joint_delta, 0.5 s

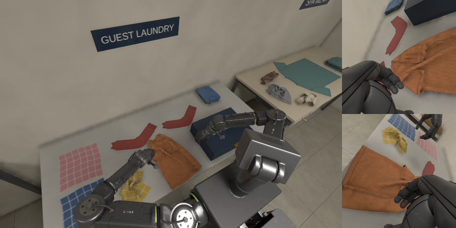R joints 90 67 -107 128 87 -48 -16, 384 -174 201, -4 -12 -99, 28 95 -13, 37, tips 13 15 104, 18 64 105, 3 64 105, -11 64 102, -23 66 92. L joints 102 64 -122 126 67 -40 24, 431 183 196, -5 7 -100, -70 71 9, 37, tips 12 -15 104, 18 -64 105, 3 -64 105, -11 -65 102, -23 -66 92. Torso joints 808. Base. Camera 49 302 1116, 54 -34 -77, -48 -88 5

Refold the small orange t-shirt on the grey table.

R419422448519401569468500t500499500i500500500m500500500r500500500l500500500 L304352595426160413950501t500500500i500500500m500500500r500500500l500500500 T501 B500500500
